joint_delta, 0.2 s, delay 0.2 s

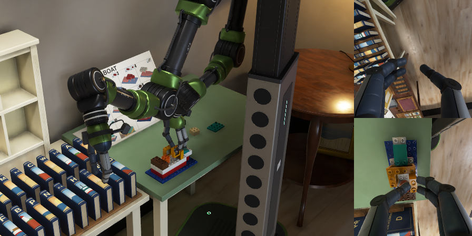R joints -85 11 80 -34 -98 -80, 167 218 852, -9 3 -100, -95 29 9, 9, tips 0 -13 144, 12 14 146, -12 13 147. L joints 80 31 97 -35 -102 -136, 114 782 1127, 0 0 -100, -77 64 0, 28, tips 0 23 145, 12 -22 147, -12 -21 146. Torso joints 731. Base. Camera -534 1718 1967, 36 -78 -51, -91 -42 1

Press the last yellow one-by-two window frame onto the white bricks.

R499500468502526519491t500527485i500477488m500475487 L500500500500500500501t500500500i500500500m500500500 B500500500
